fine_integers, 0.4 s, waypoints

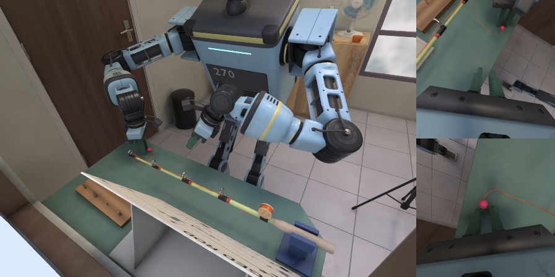R 478 -203 12, 0 0 -100, 82 57 0, 20. L 436 6 98, 21 -53 -83, -94 -35 -1, 16. Base. Camera 874 391 562, -64 -46 -61, -55 84 -5
47753,-20255,1205,-14601,-27797,54,1982,43617,622,9816,22341,-15568,6998,1600,0,0,0

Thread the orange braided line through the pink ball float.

47718,-20342,714,-14517,-27868,183,299,43577,560,9832,22400,-15634,6974,1600,8,37,14
